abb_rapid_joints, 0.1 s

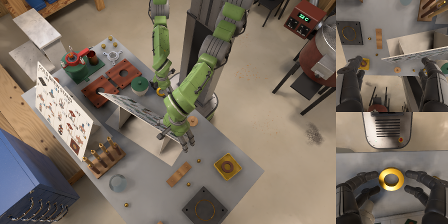R joints -48 -4 0 92 146 106 104, 290 37 12, 0 0 -100, 0 100 0, 53, tips 18 -35 134, 18 35 134, -18 35 134, -18 -34 134. L joints 18 -9 86 35 121 147 -167, 503 332 313, 0 0 -100, 0 -100 0, 126, tips 18 74 147, 18 -74 147, -18 -74 147, -18 74 147. Torso joints 826. Base. Camera 764 528 1188, -32 -29 -90, -71 70 3
T_ROB_R: MoveAbsJ [-48.3,-4.1,-0.4,92.0,146.3,106.3,104.3], vmax, fine, tool0;
T_ROB_R: g_MoveTo 53.4;
T_ROB_R: Set_thumb [18.4,-34.8,134.1];
T_ROB_R: Set_index [18.4,34.6,133.8];
T_ROB_R: Set_middle [-18.4,34.7,134.1];
T_ROB_R: Set_ring [-18.4,-34.3,133.8];
T_ROB_L: MoveAbsJ [17.6,-9.0,86.1,35.0,120.7,146.9,-166.9], vmax, fine, tool0;
T_ROB_L: g_MoveTo 126.1;
T_ROB_L: Set_thumb [18.4,74.0,146.6];
T_ROB_L: Set_index [18.4,-74.1,146.5];
T_ROB_L: Set_middle [-18.4,-74.1,146.5];
T_ROB_L: Set_ring [-18.4,74.1,146.5];
Set_torso [825.8];
Set_base [0.0,0.0,0.0];

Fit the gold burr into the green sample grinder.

T_ROB_R: MoveAbsJ [-48.2,-4.1,-0.8,91.5,146.9,104.8,105.0], vmax, fine, tool0;
T_ROB_R: g_MoveTo 53.1;
T_ROB_R: Set_index [18.4,33.8,133.4];
T_ROB_R: Set_middle [-18.4,34.9,134.1];
T_ROB_R: Set_ring [-18.4,-34.3,133.9];
Set_base [0.0,-0.1,0.0];
